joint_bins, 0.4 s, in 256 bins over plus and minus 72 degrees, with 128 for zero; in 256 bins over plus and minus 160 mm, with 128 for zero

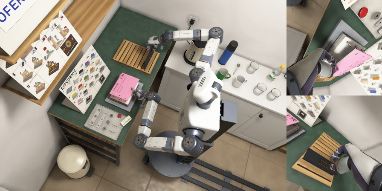R joints 64 110 -81 113 76 -38 25, 395 -563 184, 0 -1 -100, 98 -21 0, 10, tips 14 34 124, 24 59 125, 6 60 125, -10 40 66, -21 39 60. L joints 50 -1 -90 97 6 -73 -108, 473 -213 110, 85 -53 -6, 9 2 100, 0, tips 15 -38 124, 24 -51 126, 6 -52 124, -10 -43 56, -22 -42 50. Torso joints 777. Camera 398 645 1703, -1 -46 -89, -98 -17 10

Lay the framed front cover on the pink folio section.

127 127 127 127 127 129 129 27 128 128 128 128 128 128 128 128 128 128 128 128 128 128 128 126 128 128 127 126 129 130 0 128 128 128 128 128 128 128 128 128 128 128 128 128 128 128 128
